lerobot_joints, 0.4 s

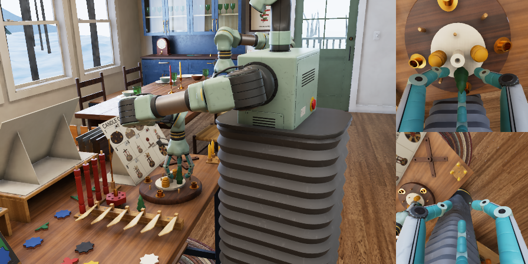R joints 114 69 -99 120 -117 120 -15, 389 -352 355, 0 0 -100, -90 -43 0, 44, tips 0 -30 146, 26 15 147, -26 15 147. L joints 77 11 -106 98 -132 87 8, 426 -11 83, 2 -2 -100, 53 -85 2, 54, tips 0 35 147, 30 -18 147, -30 -17 147. Torso joints 486. Base. Camera -333 1087 672, 49 -82 -30, -86 -51 -3
{"right_j1.pos": 113.9, "right_j2.pos": 68.7, "right_j3.pos": -99.1, "right_j4.pos": 119.7, "right_j5.pos": -116.9, "right_j6.pos": 120.0, "right_j7.pos": -15.1, "right_grip.pos": 31, "right_thumb_x.pos": 0.0, "right_thumb_y.pos": -29.7, "right_thumb_z.pos": 146.4, "right_index_x.pos": 26.0, "right_index_y.pos": 14.8, "right_index_z.pos": 146.9, "right_middle_x.pos": -26.1, "right_middle_y.pos": 14.8, "right_middle_z.pos": 146.9, "left_j1.pos": 77.4, "left_j2.pos": 11.4, "left_j3.pos": -105.7, "left_j4.pos": 98.5, "left_j5.pos": -132.0, "left_j6.pos": 87.0, "left_j7.pos": 7.6, "left_grip.pos": 38, "left_thumb_x.pos": 0.0, "left_thumb_y.pos": 34.9, "left_thumb_z.pos": 146.5, "left_index_x.pos": 30.4, "left_index_y.pos": -17.8, "left_index_z.pos": 146.9, "left_middle_x.pos": -30.1, "left_middle_y.pos": -17.5, "left_middle_z.pos": 146.6, "t1.pos": 486.3, "forward.pos": 0.0, "left.pos": 0.0, "turn_left.pos": 0.0}

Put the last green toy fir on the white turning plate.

{"right_j1.pos": 113.9, "right_j2.pos": 68.6, "right_j3.pos": -99.1, "right_j4.pos": 119.7, "right_j5.pos": -116.9, "right_j6.pos": 120.0, "right_j7.pos": -15.0, "right_grip.pos": 31, "right_thumb_x.pos": 0.0, "right_thumb_y.pos": -30.3, "right_thumb_z.pos": 146.3, "right_index_x.pos": 26.0, "right_index_y.pos": 14.5, "right_index_z.pos": 146.1, "right_middle_x.pos": -26.2, "right_middle_y.pos": 14.8, "right_middle_z.pos": 146.8, "left_j1.pos": 83.5, "left_j2.pos": 17.5, "left_j3.pos": -105.3, "left_j4.pos": 104.8, "left_j5.pos": -127.1, "left_j6.pos": 87.9, "left_j7.pos": -1.5, "left_grip.pos": 38, "left_thumb_x.pos": 0.0, "left_thumb_y.pos": 34.2, "left_thumb_z.pos": 146.4, "left_index_x.pos": 30.5, "left_index_y.pos": -17.8, "left_index_z.pos": 147.0, "left_middle_x.pos": -30.2, "left_middle_y.pos": -17.6, "left_middle_z.pos": 146.5, "t1.pos": 486.3, "forward.pos": 0.0, "left.pos": 0.1, "turn_left.pos": 0.0}
